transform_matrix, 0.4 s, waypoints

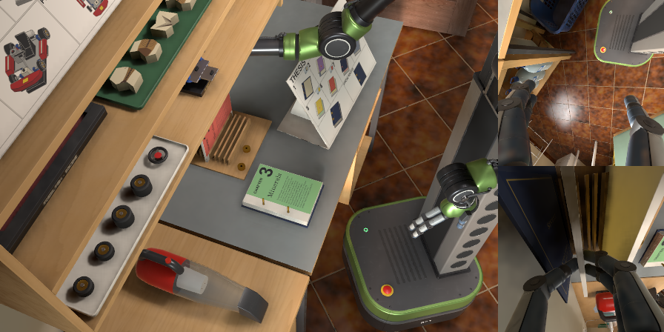R 727 -337 153, 19 28 -94, -83 56 0, 1, tips 0 -9 144, 12 9 146, -12 10 146. L 138 222 118, 28 1 -96, -96 -3 -28, 126, tips 0 75 145, 12 -74 147, -12 -74 147. Base. Camera 670 798 1485, -4 -55 -84, -98 19 -8
right matrix: -0.523 -0.831 0.189 0.727 -0.782 0.556 0.281 -0.337 -0.339 -0.001 -0.941 0.153; gripper: 0.001; thumb: 0.000 -0.009 0.144; index: 0.012 0.009 0.146; middle: -0.012 0.010 0.146
left matrix: 0.032 -0.960 0.277 0.138 -0.999 -0.030 0.011 0.222 -0.002 -0.277 -0.961 0.118; gripper: 0.126; thumb: 0.000 0.075 0.145; index: 0.012 -0.074 0.147; middle: -0.012 -0.074 0.147
base: 0.000 0.000 0.000

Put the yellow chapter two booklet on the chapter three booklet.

right matrix: -0.477 -0.809 0.343 0.753 -0.735 0.581 0.349 -0.286 -0.482 -0.085 -0.872 0.208; gripper: 0.000; thumb: 0.000 0.013 0.132; index: 0.012 -0.010 0.137; middle: -0.012 -0.008 0.137
left matrix: 0.032 -0.960 0.277 0.137 -0.999 -0.031 0.011 0.222 -0.002 -0.278 -0.961 0.118
